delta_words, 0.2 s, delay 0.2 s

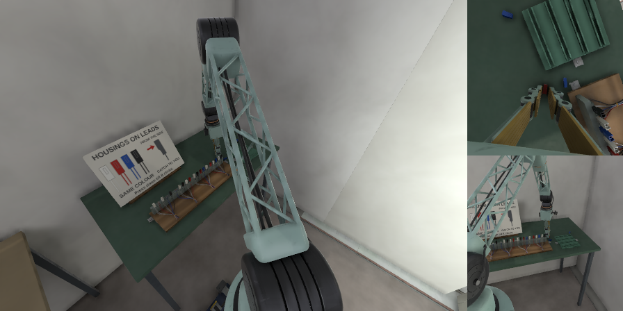R -107 794 968, 7 100 2, 34 0 -94, 19. Camera 820, 0 64 76, 100 0 0

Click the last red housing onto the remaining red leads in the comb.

R left 3 up 4 near 1 tipaway 8 tipright 21 open 1
